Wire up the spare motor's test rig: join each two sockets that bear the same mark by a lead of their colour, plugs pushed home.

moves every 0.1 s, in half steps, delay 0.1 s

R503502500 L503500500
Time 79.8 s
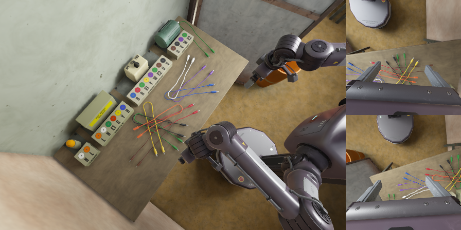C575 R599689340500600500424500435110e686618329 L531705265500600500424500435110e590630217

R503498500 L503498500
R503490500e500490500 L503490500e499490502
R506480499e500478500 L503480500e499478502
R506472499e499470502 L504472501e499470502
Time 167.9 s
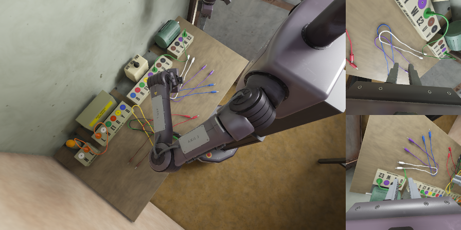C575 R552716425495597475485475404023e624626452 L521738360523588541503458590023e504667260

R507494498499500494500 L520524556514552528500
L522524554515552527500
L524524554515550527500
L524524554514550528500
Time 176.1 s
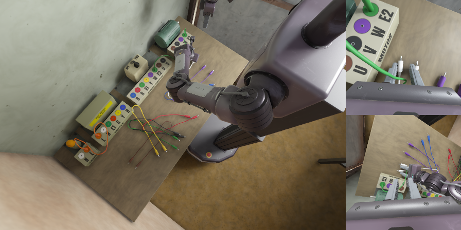C575 R553714425499597475483475405023e623625452 L542777415518589542594498465030e518677322

L500500497502500501470
hold
L500502497500500500500
hold
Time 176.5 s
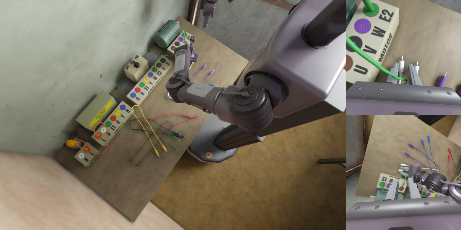C575 R553714425499597475483475405023e623625452 L542777415517589542594498465012e518677322

L501500498
hold
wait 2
L501480496
L499456492501502498500
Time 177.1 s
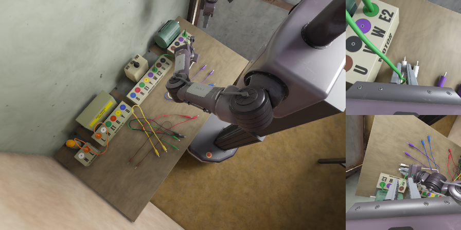C575 R553714425499597475483475405023e623625452 L542775415517589542594499465011e517676321

L497438488501504496500
L495426484502504494500
L493408472503502490500
L492394464505500484500e449474438
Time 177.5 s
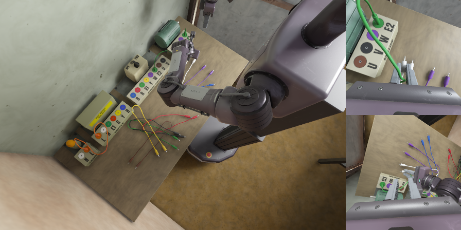C575 R553714425499597475483475405023e623625452 L541758412522587544593495463011e507671313

L492390458506498479500
L490390454504494475500
L489390452503492472500
L490394450503492472500
